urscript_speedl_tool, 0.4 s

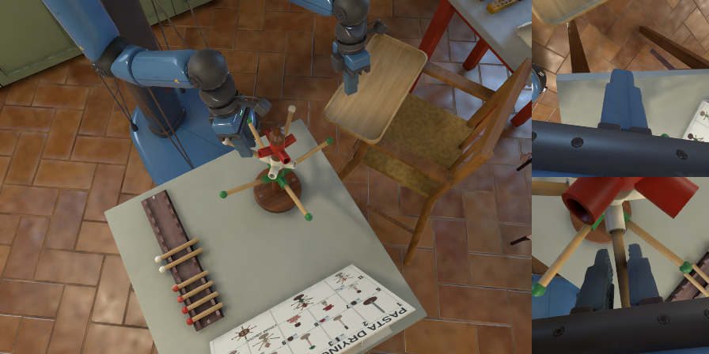R -66 837 413, 27 92 -29, -20 -24 -95, 20. L 192 882 599, 13 95 -27, 39 -30 -87, 0. Base. Camera 1859, -3 93 38, 100 3 0

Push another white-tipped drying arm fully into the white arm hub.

speedl(in_tool([0.029, 0.012, -0.073, 0.02, 0.03, -0.03]), a=5) # right
rq_move(202) # right
speedl(in_tool([0.000, 0.000, 0.000, 0.00, 0.00, 0.00]), a=5) # left
rq_move(255) # left
set_base([-0.002, 0.000, -0.003])
